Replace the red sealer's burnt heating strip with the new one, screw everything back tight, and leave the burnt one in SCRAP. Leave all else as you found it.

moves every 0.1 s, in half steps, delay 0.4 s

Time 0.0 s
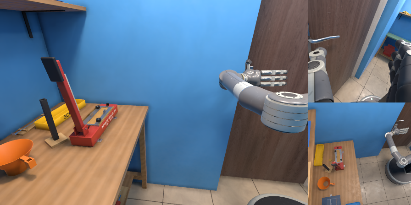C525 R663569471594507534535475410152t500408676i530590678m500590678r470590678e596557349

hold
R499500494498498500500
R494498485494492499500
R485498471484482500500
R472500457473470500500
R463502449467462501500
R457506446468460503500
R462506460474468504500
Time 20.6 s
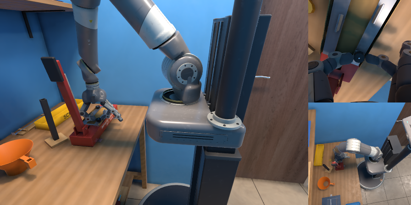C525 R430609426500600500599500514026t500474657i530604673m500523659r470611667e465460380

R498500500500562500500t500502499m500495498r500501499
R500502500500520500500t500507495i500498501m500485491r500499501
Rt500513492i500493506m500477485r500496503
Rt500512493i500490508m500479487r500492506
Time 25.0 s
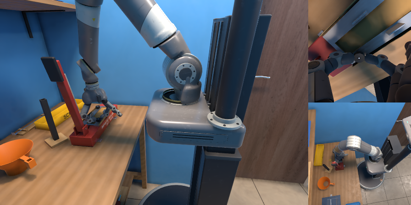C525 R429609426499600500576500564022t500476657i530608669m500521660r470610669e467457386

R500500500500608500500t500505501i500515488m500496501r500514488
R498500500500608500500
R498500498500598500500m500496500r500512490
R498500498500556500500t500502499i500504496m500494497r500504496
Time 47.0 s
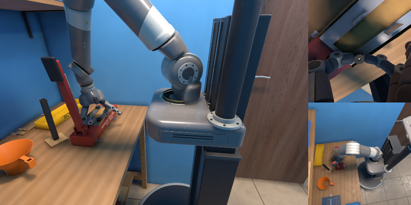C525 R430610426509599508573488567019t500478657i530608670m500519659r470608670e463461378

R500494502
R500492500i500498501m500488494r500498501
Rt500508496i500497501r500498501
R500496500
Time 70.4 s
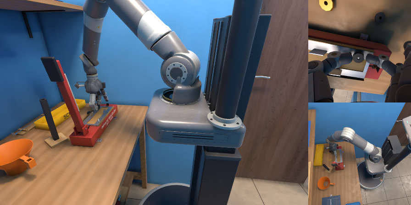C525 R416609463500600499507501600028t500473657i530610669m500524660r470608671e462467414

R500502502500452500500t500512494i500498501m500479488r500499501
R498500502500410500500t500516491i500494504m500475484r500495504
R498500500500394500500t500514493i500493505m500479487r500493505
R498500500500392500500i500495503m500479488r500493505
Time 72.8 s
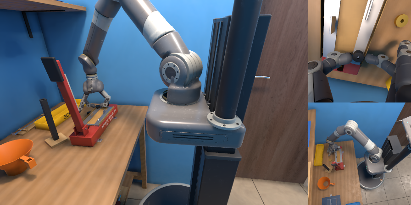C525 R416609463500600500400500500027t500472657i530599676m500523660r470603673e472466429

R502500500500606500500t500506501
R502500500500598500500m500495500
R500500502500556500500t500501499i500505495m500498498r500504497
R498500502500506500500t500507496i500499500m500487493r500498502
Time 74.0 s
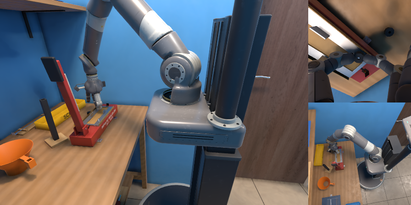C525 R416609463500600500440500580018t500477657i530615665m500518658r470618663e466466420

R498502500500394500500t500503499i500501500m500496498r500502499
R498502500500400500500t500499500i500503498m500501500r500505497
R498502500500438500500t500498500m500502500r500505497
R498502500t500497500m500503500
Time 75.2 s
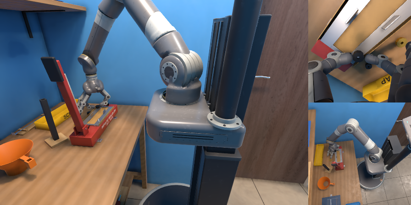C525 R416609462500600500417500444026t500472657i530609669m500522660r470611667e476467434

R500500500500606500500i500508493r500507494
R500500500500606500500
R500500502500606500500i500502498
R500498502500608500500i500503497
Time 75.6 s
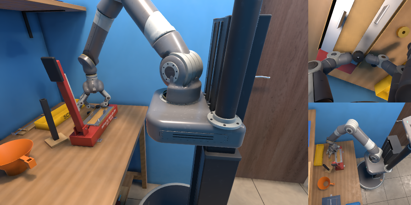C525 R416609463500600500403500476028t500472657i530615665m500523660r470617664e474466432

R500500500500606500500i500506495m500496500r500502499
R502500500500606500500
R502500500502598500500m500495500
R500500500502556500500t500503500m500498499
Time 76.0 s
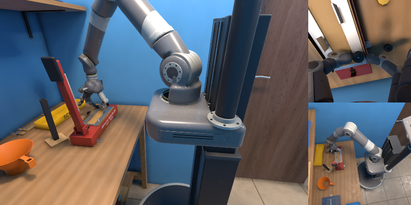C525 R416609463500600500416500555028t500473657i530619662m500524660r470623658e469466425

R500500500500504500500t500510497i500498501m500488494r500498502
R502500500500452500500t500517492i500494505m500477486r500495504
R500500500500412500500t500518491i500492506m500474484r500491507
R500500500500396500500t500516491i500492506r500491507
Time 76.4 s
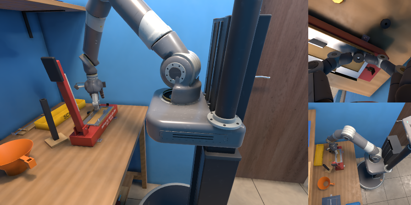C525 R416609463500600500482500598025t500473657i530624658m500521660r470624657e464467417

R500500500500392500500t500517491i500492506m500474485r500492506
R500500502500394500500t500515492i500492505m500476487r500492505
R498500502500394500500t500514493i500492505m500478488r500492505
R498500502498394500500t500513494i500492505m500480490r500492505
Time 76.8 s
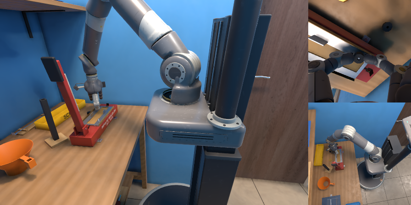C525 R416609463500600500455500589019t500476657i530619662m500519659r470619662e465466419

R498500502498394502500t500509496i500495503m500485493
R498500502500394502500t500503499i500501500m500495498r500501500
R498500502500402502500t500499500i500505497m500501500r500505497
R498502502499438504500t500498500m500502500
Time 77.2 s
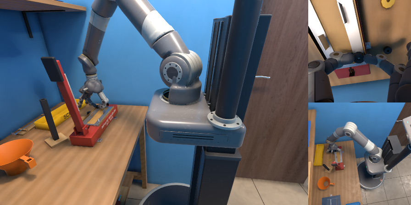C525 R416609462501600500404501529019t500477657i530609668m500518659r470609669e470466426

R498504502495478507500t500497500m500503500
R500504500490498512500r500501499
R500504498489502515500
R502502500492500510500t500498500
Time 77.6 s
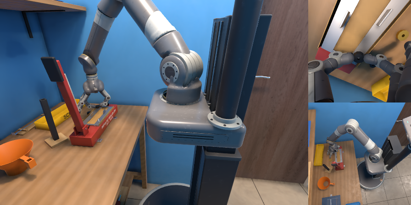C525 R416609462500600500408500460020t500476658i530607670m500519659r470606671e475466433

R500500500497500505500t500500499i500505496m500502500r500506496
Rt500501500i500510493r500510493
R500500500i500511492r500512491
Rt500505501i500510492m500496501r500510491
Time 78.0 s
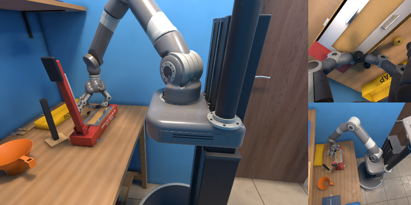C525 R416610462493600495417492445025t500473658i530610668m500522659r470609669e481467439

Rt500505501r500507494
Rt500505500m500495500
Rt500500499i500501499m500499499r500501499
Rt500503497i500496503m500495496r500495504
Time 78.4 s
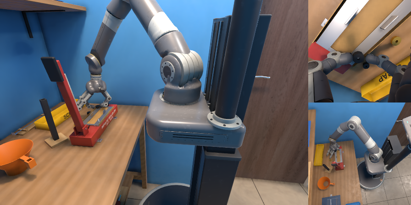C525 R416610462490599493418488445027t500473657i530619662m500524660r470618663e482467440

Rt500506496i500493506m500489494r500493506
Rt500508496i500492506m500488493r500492506
Rt500509497i500492506m500488495r500492506
Ri500492506r500492506
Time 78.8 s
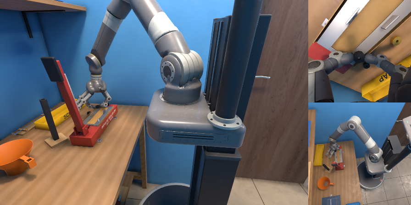C525 R416610462490599493417488445022t500476658i530624657m500520660r470624657e482467440

Ri500492505r500492505
Ri500492505r500492505
Ri500492505r500492505
R498498498i500492505m500488494r500492505
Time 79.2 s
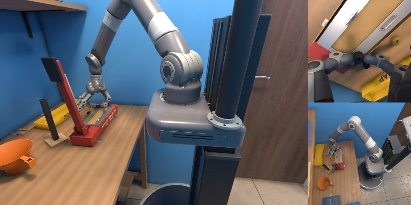C525 R416610462490599493417488445018t500477657i530615664m500518659r470615664e482467440

R500496498i500492504r500492505
R500496498i500491504r500491504
R498496498
R498496500
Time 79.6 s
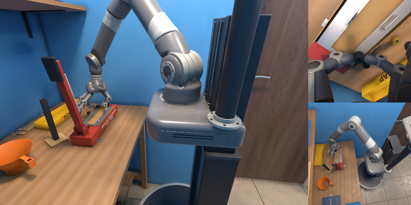C525 R416610462490599493417488445018t500477657i530606671m500519659r470606671e482467440

R498494500i500498502r500498501
hold
R500496498
R500492498
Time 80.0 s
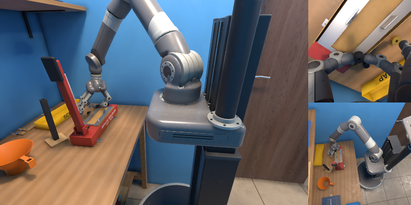C525 R416609462490599493417488445018t500477657i530596675m500518659r470596675e482466440

R498486500
R498482500
R500480500500502500500
R504474511500508498500
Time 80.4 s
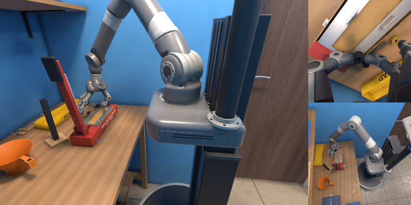C525 R416608462490599493418488445018t500477657i530595676m500518659r470595676e483466440

R509472525500514498500
R514480548500524498500
R519492565500530498500
R520504571500532498500
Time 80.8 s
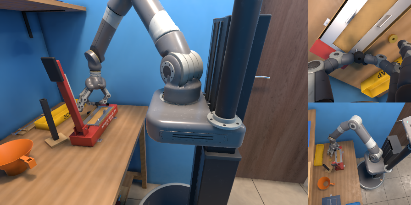C525 R416604462490599493417488446018t500477657i530595677m500519659r470594676e484464439

R520512571500532500500
R517520564500532500500
R515528556500534500500
R509540547502534502500
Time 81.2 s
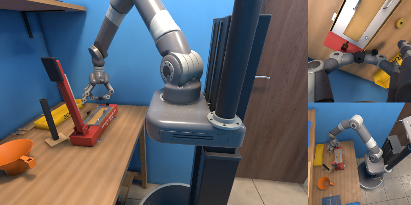C525 R419601474490599495408489463018t500477657i530595677m500519659r470594676e486463439

R506550538502532502500
R503564526502530502500
R501572516502526502500
R500564508502518502500
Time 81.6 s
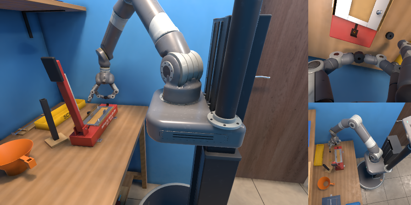C525 R423606488489599497401489488018t500477657i530595677m500519659r470594676e485468444

R500550502502512500500t500506497m500491496
R502534500t500502499m500497499
R500520498t500499500m500501500
R500508500t500498500m500502500
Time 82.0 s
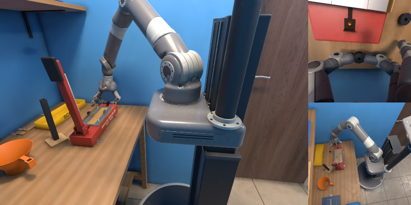C525 R423620493488599500401488509018t500477657i530595677m500519659r470594676e480476449

Rt500496500m500503500
Rt500495500m500503499
R500502498500500500500t500495500i500510495m500505500r500511494
Rt500497500i500521487r500515492
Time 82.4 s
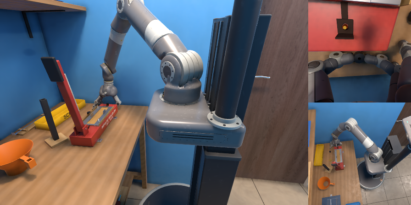C525 R423627493488599501402488513021t500476657i530595677m500520660r470595676e477481451

Ri500522486r500523486
R500498500t500499501i500517488r500517489
R500482500i500512491r500513490
R500462500r500509493
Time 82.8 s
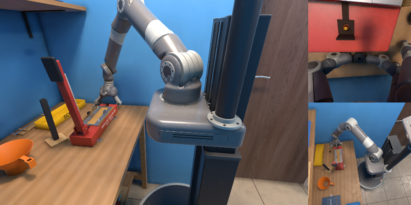C525 R424627493488599501402488513029t500472657i530600674m500524659r470599674e477481451

R501438494500496500500i500504496
R501424485500494498500
R498418470499492496500i500501499
R498422449499490496500
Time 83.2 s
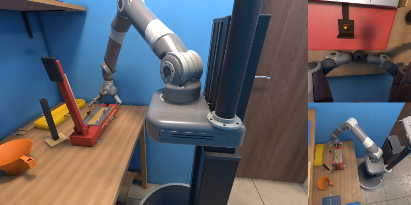C525 R423625493488599501402488513032t500470658i530622659m500526660r470620661e478480451

R499434433499492494500
R500448420499494494500
R496464411499496494500
R497476405499500494500
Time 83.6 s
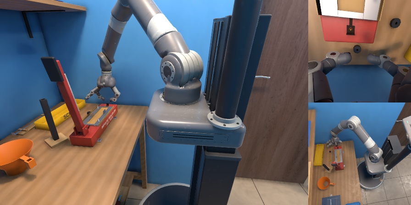C525 R423608488489599501401489508033t500470658i530624657m500526660r470625657e482470444

R497484403499502494500
R495488405499506494500
R497494413499508494500
R497500425499508494500
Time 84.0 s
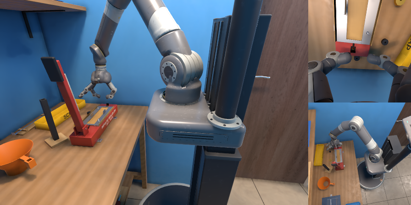C525 R423598470493600500400493504033t500470658i530625657m500526660r470625657e484459431

R498506447497508496500
R498508472498506498500
R500506490500504498500
R500502498
